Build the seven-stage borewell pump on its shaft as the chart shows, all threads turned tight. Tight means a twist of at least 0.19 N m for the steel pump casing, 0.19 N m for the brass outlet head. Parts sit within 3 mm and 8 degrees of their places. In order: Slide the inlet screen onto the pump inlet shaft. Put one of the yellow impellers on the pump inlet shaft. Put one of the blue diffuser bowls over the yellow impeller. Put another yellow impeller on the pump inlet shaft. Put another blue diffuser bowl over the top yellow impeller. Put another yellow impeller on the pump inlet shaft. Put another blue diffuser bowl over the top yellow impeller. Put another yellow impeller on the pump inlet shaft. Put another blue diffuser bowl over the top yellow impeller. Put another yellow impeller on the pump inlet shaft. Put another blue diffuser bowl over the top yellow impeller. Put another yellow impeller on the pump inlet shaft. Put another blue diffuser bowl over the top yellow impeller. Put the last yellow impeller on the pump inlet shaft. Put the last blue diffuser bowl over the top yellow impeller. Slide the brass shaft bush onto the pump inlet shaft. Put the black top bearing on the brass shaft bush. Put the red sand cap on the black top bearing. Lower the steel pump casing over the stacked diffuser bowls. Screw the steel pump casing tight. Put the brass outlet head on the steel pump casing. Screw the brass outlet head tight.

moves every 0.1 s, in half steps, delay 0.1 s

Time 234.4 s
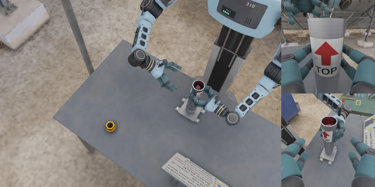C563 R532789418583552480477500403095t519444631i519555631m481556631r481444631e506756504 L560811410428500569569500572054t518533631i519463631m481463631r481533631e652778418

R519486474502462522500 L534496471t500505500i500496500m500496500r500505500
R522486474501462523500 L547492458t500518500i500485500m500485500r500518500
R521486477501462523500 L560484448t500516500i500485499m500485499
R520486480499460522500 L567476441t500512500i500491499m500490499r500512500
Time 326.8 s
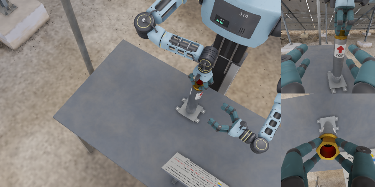C563 R560787409500600500566500425026t519479630i519521630m481519630r481479630e497731452 L579794371427500569569500573085t518550631i519449631m481449631r481550631e659773396

R502498503500630500500e503520505
R502498503500628500500
R502498503498628501500
R502498503498630501500
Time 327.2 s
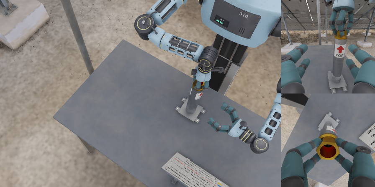C563 R560787409500600501504501400026t519479630i519521630m481519630r481479630e498735453 L579794371427500569569500573085t518550631i519449631m481449631r481550631e659773396

R502498503498630501500
R504498502500630500500e509524506
R504498502500630500500
R503498501500626500500
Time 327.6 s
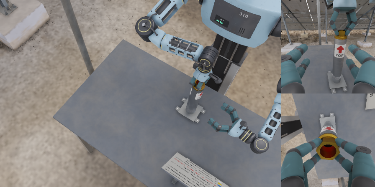C563 R560787410500600500433500425026t519479630i519522630m481519630r481479630e499740454 L579794371427500569569500573085t518550631i519449631m481449631r481550631e659773396

R501498502498604501500
R501498502498582501500
R501498502500564500500
R501498502500558500500t500509497i499484495m499487496r499515495
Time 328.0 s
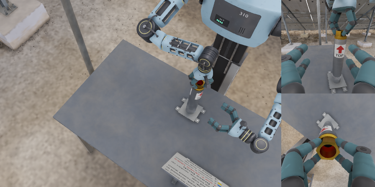C563 R560787410500600500401500486026t519479630i519521630m481519630r481479630e501744456 L579794371427500569569500573085t518550631i519449631m481449631r481550631e659773396

R501498502500556500500t500510497i499482494m499485495r499517494e506510501
R501498502500554500500
R501498502500538500500m499484494r499516494
Ri499483494m499483494
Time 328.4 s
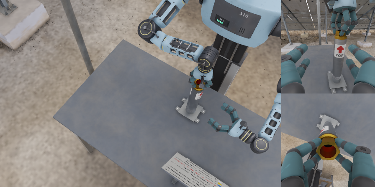C563 R560787410500600501403500524025t519479630i519521630m481520630r481480630e502746456 L579794371427500569569500573085t518550631i519449631m481449631r481550631e659773396

R501498502500508500500
hold
hold
R501498502498500501500t500508498i499487496m499487496r499512496
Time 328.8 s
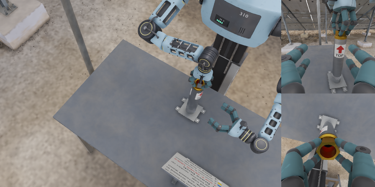C563 R560787409500600501405500532025t519479630i519521630m481520630r481480630e502747456 L579794371427500569569500573085t518550631i519449631m481449631r481550631e659773396

R501498502498496501500t500503499i500496499m500496499r500504499
R501498502500484500500t500499500i500501500m500501500r500499500
R501498502500466500500t500497500i500503500m500503500r500497500
R501498502500434500500t500495500i500504500m500505500r500495500
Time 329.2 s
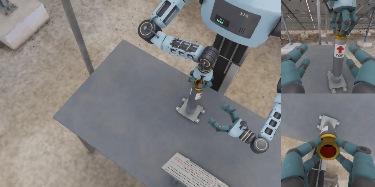C563 R561787409500600501404500527028t519479630i519523631m481522630r481478630e502747456 L579794371427500569569500573085t518550631i519449631m481449631r481550631e659773396

R499498503500404500500t500488501i500510500m500511500r500490500
R499498503500384500500t500491501i500510500m500513500r500489501e485468491
R499498503500380500500i500509500m500508501r500491501
R499498503500392500500i500503501r500496501
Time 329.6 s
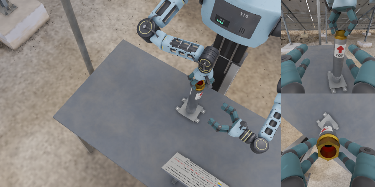C563 R561787409499600500404500471047t519468631i519532631m481532631r481469630e501743455 L579794371427500569569500573085t518550631i519449631m481449631r481550631e659773396

R499498503500414500500t500499500
R499500503500446500500i500499500m500499500r500501500
Ri500499500
hold
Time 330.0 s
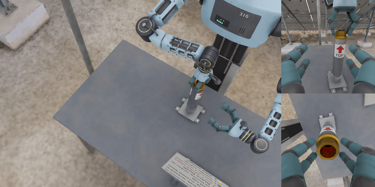C563 R561787409499600500427500432050t519467631i519534631m481534631r481466631e499739454 L579794371427500569569500573085t518550631i519449631m481449631r481550631e659773396

hold
hold
Rt500512500i500488500m500488500r500512500
R502498503499506498500
R502498503499518498500t500512500i500488500m500488500r500512500
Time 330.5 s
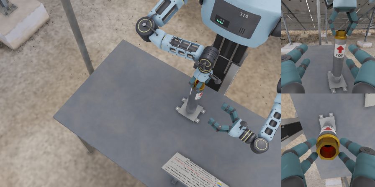C563 R560787409499600500429500430041t519472631i519529631m481529631r481471631e499739454 L579794371427500569569500573085t518550631i519449631m481449631r481550631e659773396

R499498503500534500500t500502500i500495499m500495499r500505499
R499500503500544500500t500506499i500489497m500489497r500511497
R499500503500550500500t500511496i500482493m500480493r500519493
R501500502500554500500t500513496e502508503
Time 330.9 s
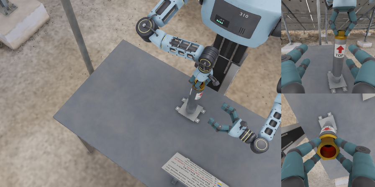C563 R561787409500600500419500442027t519478631i519521631m481523631r481478631e499741454 L579794371427500569569500573085t518550631i519449631m481449631r481550631e659773396

R501498502500552500500t500514495i500483493m500478492r500518493
R499498503500538500500t500515494i500483493m500477491
R499498503i500484494m500475490
hold
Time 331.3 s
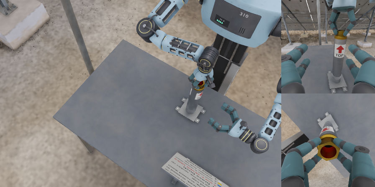C563 R561787409500600501406500466023t519479630i519518630m481525631r481481630e500742455 L579794371427500569569500573085t518550631i519449631m481449631r481550631e659773396

Rt499513495i500482492r500519492
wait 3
Rt499508498i500487495m500479493r500515494
Rt499492502i500506502m500498500r500497501
Rt499474503i500528503m500520501r500475502
Rt499468501i500535501m500528500r500468501
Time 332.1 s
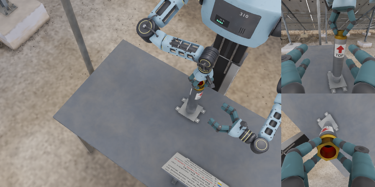C563 R560787409500600501405500468026t520477631i519519630m481525632r481478631e500742455 L579794371427500569569500573085t518550631i519449631m481449631r481550631e659773396

Rt499472499i500534499m500530498r500467499
Rt500486498i500518498m500518498r500482498
Rt500496499m500507499r500493499
Ri500501500
